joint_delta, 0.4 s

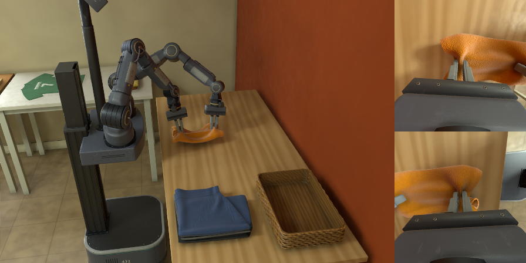R joints -70 63 -37 109 4 32 130, 374 5 78, 16 -23 -96, -99 -3 -16, 9. L joints -7 66 13 66 -17 60 -63, 557 10 79, -15 -25 -96, -99 -3 16, 12. Torso joints 538. Base. Camera 256 -1776 1111, 10 86 -50, 99 -13 -3

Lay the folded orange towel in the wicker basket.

R483485487506495510502497 L498491503494505522502495 B500500500
